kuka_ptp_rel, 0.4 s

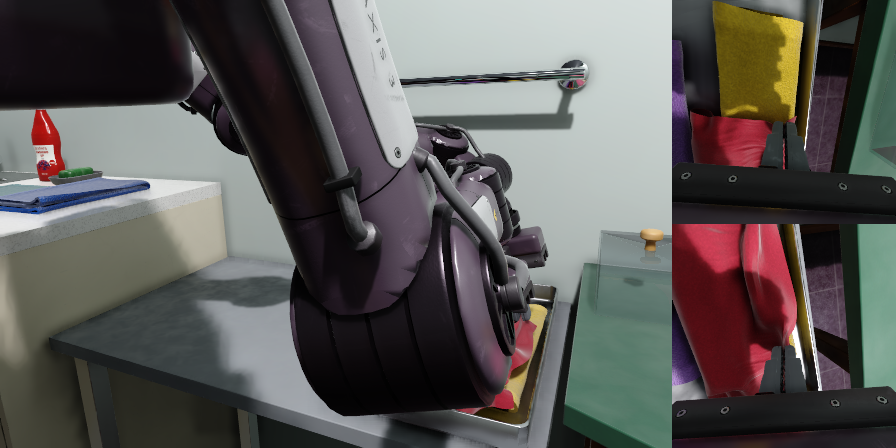R joints 16 8 -38 83 -19 -89 32, 486 -68 781, 19 -19 -96, 37 -90 25, 2. L joints 46 -2 -34 36 -47 -49 -80, 626 4 780, 19 -22 -96, 43 -86 28, 2. Torso joints 785. Base. Camera 21 -429 1104, 53 81 -25, 83 -55 -4

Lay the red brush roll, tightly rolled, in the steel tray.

R: PTP_REL {A1 1.11, A2 0.99, A3 -3.00, A4 -2.10, A5 1.05, A6 2.06, A7 1.11}
R: GRIP(3.9)
L: PTP_REL {A1 0.17, A2 -0.59, A3 -0.63, A4 -3.23, A5 2.58, A6 3.22, A7 -2.52}
L: GRIP(4.0)
